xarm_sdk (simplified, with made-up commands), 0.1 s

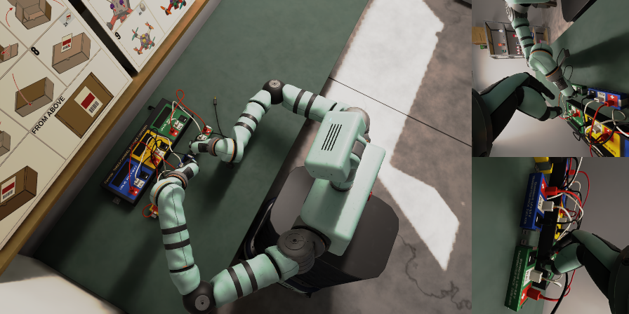R 568 11 57, 45 -50 -74, 77 64 4, 1, tips 13 30 104, 14 49 105, 6 38 53. L 525 161 212, 55 -33 -77, 50 86 0, 10, tips 12 -24 104, 12 -56 106, 6 -37 62. Base. Camera 262 490 1333, 11 -36 -93, -88 -47 8
right.set_servo_cartesian([568.1, 10.7, 57.1, 177.2, 42.6, 127.9])
right.set_gripper_position(5)
right.move_thumb(12.9, 30.1, 104.2)
right.move_index(13.7, 48.9, 105.4)
right.move_middle(5.6, 37.5, 52.7)
left.set_servo_cartesian([524.5, 160.7, 211.7, -179.6, 40.1, 150.0])
left.set_gripper_position(107)
left.move_thumb(12.2, -23.7, 104.3)
left.move_index(12.4, -56.1, 105.9)
left.move_middle(5.6, -36.7, 62.1)
base.move(0.0, 0.0, 0.0)

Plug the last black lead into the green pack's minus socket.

right.set_servo_cartesian([567.6, 10.8, 51.4, 176.0, 42.7, 126.1])
right.set_gripper_position(0)
right.move_thumb(15.6, 45.2, 98.2)
right.move_index(16.1, 32.7, 98.6)
right.move_middle(5.6, 37.0, 53.3)
left.set_servo_cartesian([524.7, 160.8, 211.7, -179.7, 40.1, 150.0])
left.set_gripper_position(102)
left.move_thumb(12.1, -23.2, 104.0)
left.move_index(12.2, -55.9, 105.9)
left.move_middle(5.5, -36.2, 61.4)
